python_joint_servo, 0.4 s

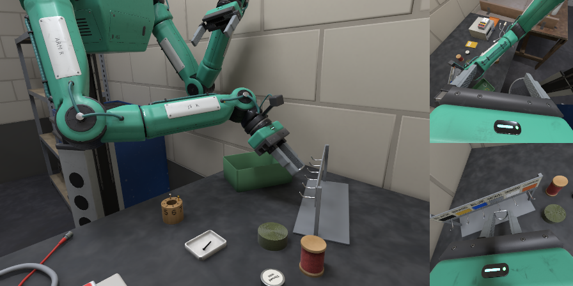R joints 20 19 -40 90 -15 -69 -115, 664 -210 105, 69 -27 -67, -36 -93 0, 30. L joints 28 1 -22 123 71 -111 138, 415 -35 423, -19 -76 -61, -93 35 -14, 110. Torso joints 934. Camera 648 -848 371, -27 91 -31, 96 26 -4
right.servo_j([0.350, 0.337, -0.695, 1.563, -0.268, -1.208, -2.003])
right.gripper.move(0.030)
left.servo_j([0.487, 0.015, -0.386, 2.149, 1.247, -1.932, 2.402])
left.gripper.move(0.110)
torso.move(0.934)

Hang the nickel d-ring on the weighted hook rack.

right.servo_j([0.351, 0.320, -0.715, 1.467, -0.387, -1.101, -1.915])
right.gripper.move(0.024)
